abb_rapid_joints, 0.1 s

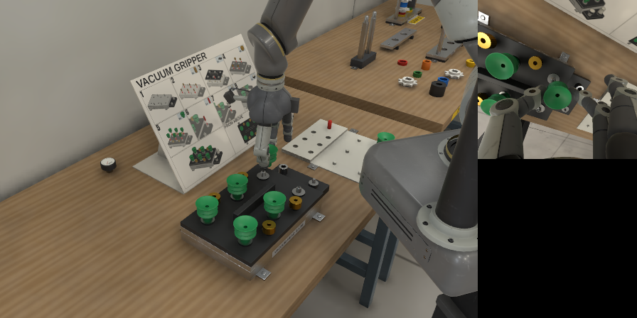R joints -46 30 -15 123 6 33 45, 433 234 917, 1 -1 -100, 84 -55 1, 36, tips 0 -31 176, 30 95 176, 0 29 178, -30 95 177. Torso joints 818. Base. Camera -410 556 1510, 79 -24 -56, -28 -96 0
MoveAbsJ [-45.6,29.7,-14.9,123.4,6.2,32.8,44.5], vmax, fine, tool0;
g_MoveTo 36.4;
Set_thumb [0.0,-30.9,175.6];
Set_index [30.3,95.0,176.4];
Set_middle [0.0,28.8,177.8];
Set_ring [-30.3,94.7,176.5];
Set_torso [818.4];
Set_base [0.0,0.0,0.0];

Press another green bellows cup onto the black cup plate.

MoveAbsJ [-45.8,30.4,-14.1,123.0,7.3,32.6,45.1], vmax, fine, tool0;
g_MoveTo 21.5;
Set_thumb [0.0,-7.3,167.2];
Set_index [30.3,94.8,176.6];
Set_middle [0.0,-6.7,163.3];
Set_ring [-30.3,94.3,176.7];
